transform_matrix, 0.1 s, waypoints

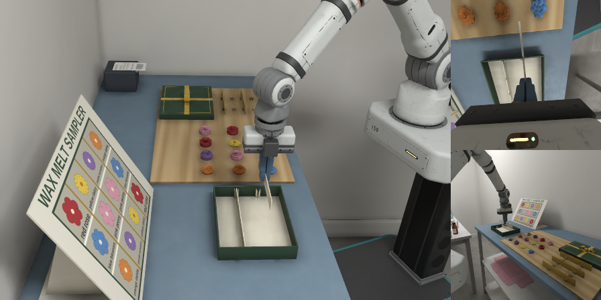R 629 118 98, 0 0 -100, -94 34 0, 1. Base. Camera 1108 925 721, -36 -78 -51, -92 40 4
matrix: -0.335 -0.942 -0.003 0.629 -0.942 0.335 -0.005 0.118 0.006 0.001 -1.000 0.098; gripper: 0.001
base: 0.000 0.000 0.000

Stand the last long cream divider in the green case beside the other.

matrix: -0.337 -0.942 -0.009 0.657 -0.942 0.337 0.003 0.177 0.000 0.009 -1.000 0.090; gripper: 0.000
base: -0.001 0.000 0.000
